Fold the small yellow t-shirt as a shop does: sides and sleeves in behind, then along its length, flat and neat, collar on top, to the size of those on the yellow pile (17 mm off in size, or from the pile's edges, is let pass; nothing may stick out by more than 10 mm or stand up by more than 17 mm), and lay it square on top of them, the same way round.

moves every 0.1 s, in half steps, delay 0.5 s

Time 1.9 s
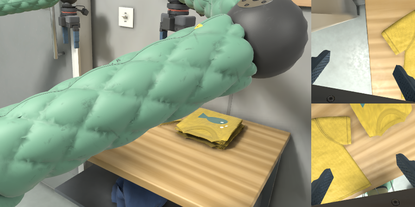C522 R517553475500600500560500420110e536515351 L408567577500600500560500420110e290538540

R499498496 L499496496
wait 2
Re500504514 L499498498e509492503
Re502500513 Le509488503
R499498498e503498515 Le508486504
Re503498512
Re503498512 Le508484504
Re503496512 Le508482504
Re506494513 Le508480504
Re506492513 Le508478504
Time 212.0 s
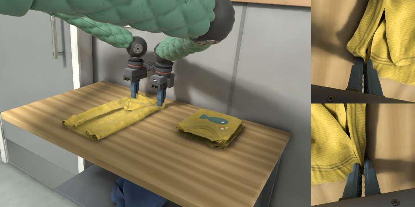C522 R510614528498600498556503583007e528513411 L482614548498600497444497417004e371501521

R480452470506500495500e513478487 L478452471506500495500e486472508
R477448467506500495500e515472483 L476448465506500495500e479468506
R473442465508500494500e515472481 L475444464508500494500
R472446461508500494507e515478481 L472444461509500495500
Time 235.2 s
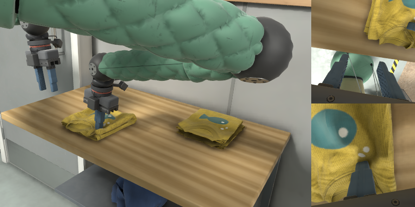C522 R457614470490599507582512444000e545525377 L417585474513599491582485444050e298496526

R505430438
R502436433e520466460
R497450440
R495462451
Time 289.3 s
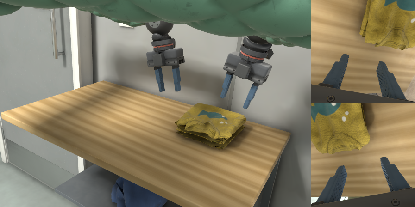C522 R558575441484598511581519445060e560500310 L516579468519597487580477445050e387500514

hold
hold
L511510504501500502494
L523522510
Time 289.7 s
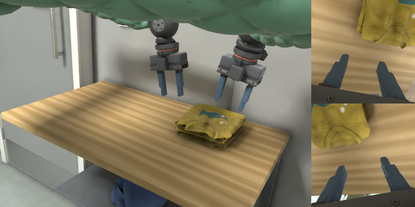C522 R554576438486598510581517445060e560499308 L517581465517598489581479445050e390500512

L527530509502500503494
L527528512502500503494
L526528511502500503500e541520471
L522526509502500503494
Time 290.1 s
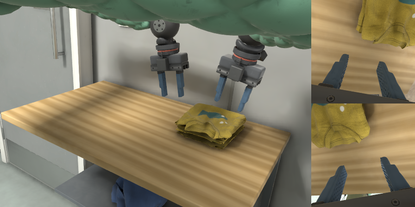C522 R554576438485598510581517445060e560499308 L518582465517598489581480445049e391500512

L519524508
L515522506501500502494
L512522509
L508522507502500499494
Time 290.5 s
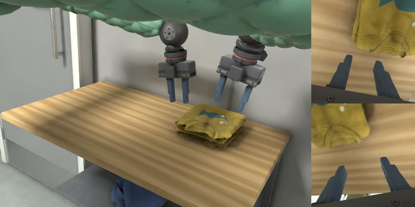C522 R555576438485598510581518445060e560499308 L524588467514598490581483445038e397504508

L504524502
L502524503500500500494
L502524503
L501524502502500499495
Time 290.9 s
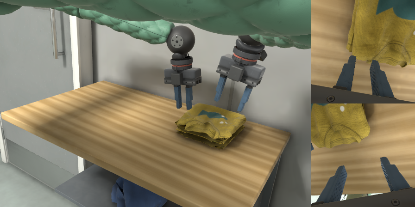C522 R554576438485598510581517445060e560499308 L529594469513599491582485445026e402507504

L501522502502500499500
L500518503500500500497e521518481
L498514501
L497508500
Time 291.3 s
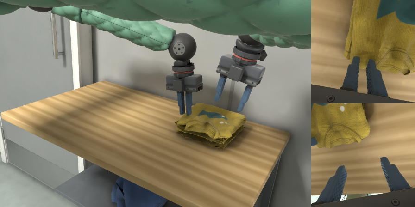C522 R554576438485598510581517445060e560499308 L530600470512599491582485444014e403511503

hold
hold
L496496501
L494496502
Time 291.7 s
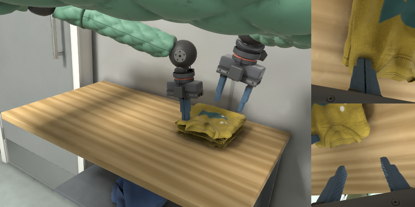C522 R554576438485598510581518445060e560498308 L530604471513599491582485444000e404512502

L492498503
L492498503
L492496503
L492496503
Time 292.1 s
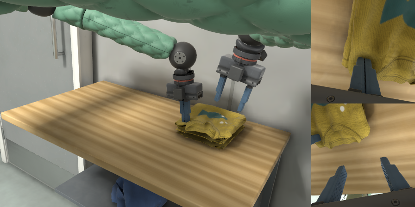C522 R554576438485598510581518445060e560498308 L530605471513599491582485444000e404513502

L491496502
L491498502
hold
L496496501
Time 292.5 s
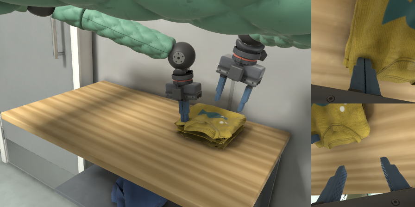C522 R554576438485598510581518445060e560498308 L529605471513599491582485444000e403513502

L496488501
L496482501
L496474498
L496470498
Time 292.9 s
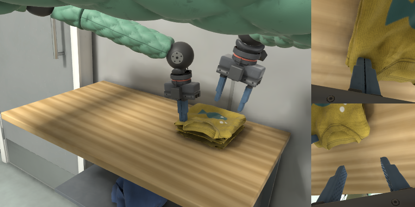C522 R554576438485598510581518445060e560498308 L528605472513599491582485444000e402513503

L496470498
L494478499
L488488504
L480494510
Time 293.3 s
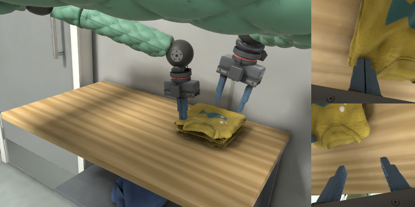C522 R554576438485598510581518445060e560498308 L528603472513599491582485444000e401512504

L471498515e489506506
L466500518e486502508
L467502516
L473504514
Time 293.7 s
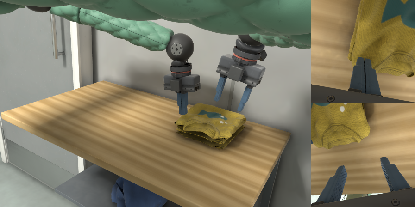C522 R554576438485598510581518445060e560498308 L527599472513599491582485444000e400510505

L480508507
L488512504
L491520502
L493526500
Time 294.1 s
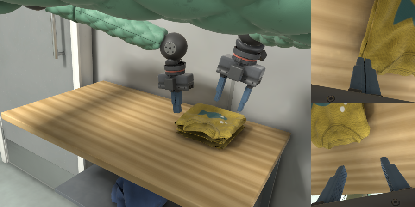C522 R554576439485598510581518445060e560498308 L521599476513599491582485444000e395508508

L493528500
L493526500
L493520500
L494512499
